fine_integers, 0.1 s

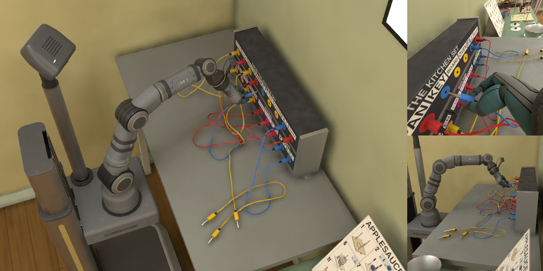R 595 98 168, 70 30 -65, 1 -91 -42, 3, tips 13 28 104, 15 49 105, 6 38 53. Base. Camera 9 -1135 1580, 20 61 -77, 94 -34 -2
59451,9767,16815,-25268,2206,-10379,290,1325,2798,10393,1479,4924,10548,570,3772,5281,0,0,0

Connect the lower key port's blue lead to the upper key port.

59788,9767,16520,-25271,2327,-10386,0,1422,3383,10194,1393,4231,10322,572,3829,5289,1,1,0
